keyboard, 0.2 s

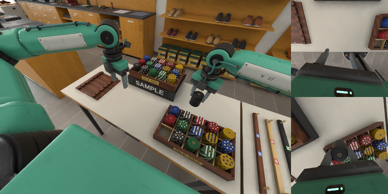R 256 385 353, 1 100 1, 69 0 -72, 49. L -123 329 397, 0 100 0, 76 0 -65, 70. Base. Camera 564, 0 74 67, 100 0 0

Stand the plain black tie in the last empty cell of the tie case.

R> a46 s35 e10 x8
